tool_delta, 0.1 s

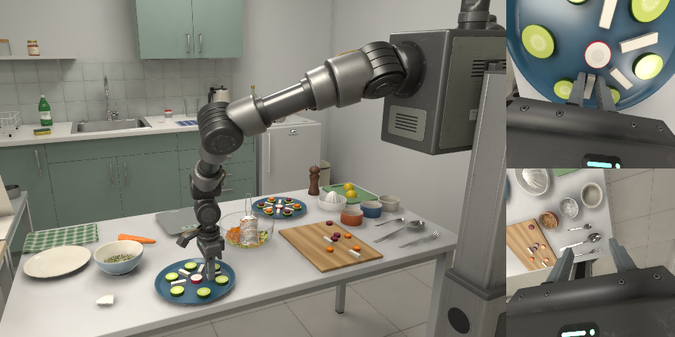R 590 293 1501, 0 100 0, 93 0 36, 60. L -136 646 1033, 0 100 0, -38 0 93, 19. Base. Camera 665, 0 29 96, 100 1 0

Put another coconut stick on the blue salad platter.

R500500500 L500500500500500500500 B500500500
